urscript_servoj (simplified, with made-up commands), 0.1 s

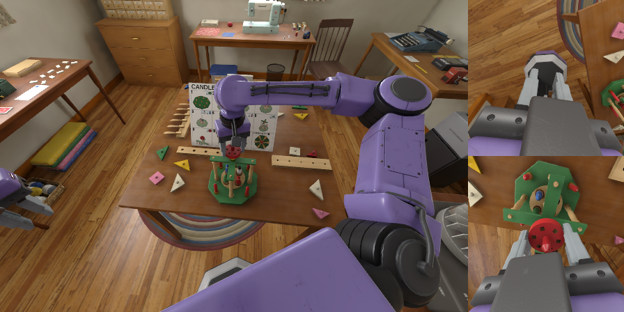R joints 115 48 73 112 -41 -103 99, 457 -166 990, -1 1 -100, -11 -99 -1, 54. L joints 131 78 68 120 61 128 -154, 402 329 1050, 0 0 -100, 50 -87 0, 27. Torso joints 717. Base. Camera 119 -29 1426, 56 -24 -79, -39 -92 0
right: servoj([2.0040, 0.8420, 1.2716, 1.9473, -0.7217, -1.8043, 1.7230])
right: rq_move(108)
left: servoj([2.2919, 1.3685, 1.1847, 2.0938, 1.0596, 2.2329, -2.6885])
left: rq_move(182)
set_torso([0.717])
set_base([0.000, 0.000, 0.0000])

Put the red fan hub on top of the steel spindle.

right: servoj([1.9786, 0.8464, 1.2819, 1.9517, -0.7438, -1.7991, 1.7253])
right: rq_move(132)
left: servoj([2.2929, 1.3678, 1.1850, 2.0931, 1.0596, 2.2345, -2.6894])
set_base([0.000, 0.000, 0.0004])
